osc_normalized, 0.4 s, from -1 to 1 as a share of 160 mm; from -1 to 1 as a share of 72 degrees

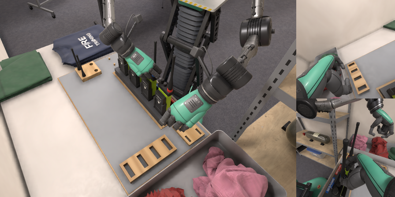R 422 94 227, -50 5 -86, 20 98 -6, 26, tips 15 26 124, 24 67 125, 7 67 125, -10 40 66, -22 39 59. L 585 294 271, -7 -26 -96, -96 27 0, 18, tips 17 -24 107, 17 -70 108, 6 -43 74, -10 -40 66, -22 -39 60. Base. Camera 888 441 786, -48 -39 -79, -63 78 0

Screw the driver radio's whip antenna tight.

[0.004, -0.001, -0.002, -0.002, 0.004, 0.007, 0.46, 0.000, 0.000, 0.000, 0.000, 0.000, 0.000, 0.000, 0.000, 0.000, 0.000, 0.000, 0.000, 0.000, 0.000, 0.000, 0.000, 0.000, 0.000, 0.000, 0.000, 0.000, 0.62, 0.000, 0.000, 0.000, 0.000, 0.000, 0.000, 0.000, 0.000, 0.000, 0.000, 0.000, 0.000, 0.000, 0.000, 0.000, 0.000, 0.000, 0.000]
